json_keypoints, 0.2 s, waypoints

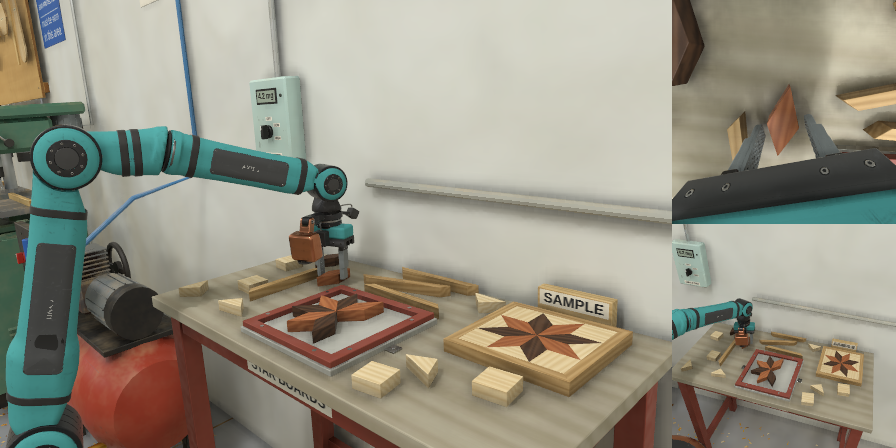R 727 102 876, 0 0 -100, 65 -76 0, 55. Camera 397 -1138 1291, 26 94 -22, 96 -28 -7
{"arm": {"points": [726.5, 101.7, 996.3, 702.0, 130.1, 876.3, 751.1, 73.4, 876.3]}}

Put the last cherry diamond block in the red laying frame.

{"arm": {"points": [725.5, 100.9, 996.3, 715.1, 115.0, 876.3, 738.0, 88.5, 876.3]}}
